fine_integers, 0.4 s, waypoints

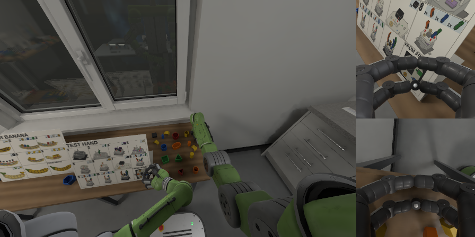R 617 -211 7, 4 -13 -99, -98 -22 -1, 0, tips 18 -8 130, 18 5 130, -18 13 130, -18 -13 130. L 363 139 121, 55 71 -44, 79 -61 0, 0, tips 19 8 130, 18 -5 130, -18 -13 130, -18 13 130. Base. Camera 113 -8 800, 68 -7 -73, -10 -100 0
61724,-21081,718,23871,-19064,1712,0,1842,-790,13037,1842,483,13040,-1842,1327,13019,-1842,-1303,13003,36321,13855,12073,-20904,-10196,-13070,0,1855,804,13003,1842,-487,13021,-1842,-1264,13031,-1842,1293,13038,0,0,0

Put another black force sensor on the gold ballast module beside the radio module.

60180,-21250,4309,23910,-19069,1548,0,1842,-608,12949,1842,205,12831,-1842,1128,12844,-1842,-1030,12893,36316,13849,12078,-20931,-10180,-13072,0,1855,586,12943,1842,-291,12841,-1842,-952,12911,-1842,959,12909,-2,-5,0
